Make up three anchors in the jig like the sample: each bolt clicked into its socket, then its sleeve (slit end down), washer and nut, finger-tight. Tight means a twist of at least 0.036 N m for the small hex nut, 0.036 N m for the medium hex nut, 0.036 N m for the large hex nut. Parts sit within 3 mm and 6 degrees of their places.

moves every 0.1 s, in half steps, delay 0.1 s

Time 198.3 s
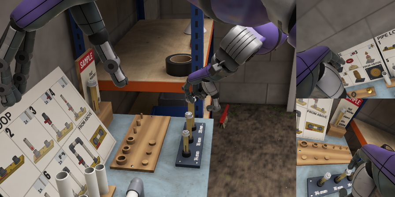C527 R530602446499600500438499578030t516516607i516578608m506543574r490540566e603546476 L477531338500600500600500508096t515512623i521394624m504394625r487393622e547515289

hold
hold
hold
hold
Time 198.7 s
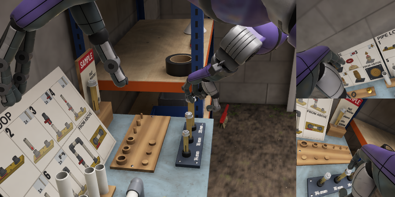C527 R530602446499600500438499578030t516516607i516578608m506543574r490540566e603546476 L477531338500600500600500508096t515512623i521394624m504394625r487393622e547515289

hold
hold
hold
hold
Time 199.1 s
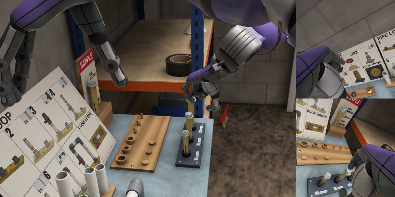C527 R530602446499600500438499578030t516516607i516578608m506543574r490540566e603546476 L477531338500600500600500508096t515512623i521394624m504394625r487393622e547515289

done
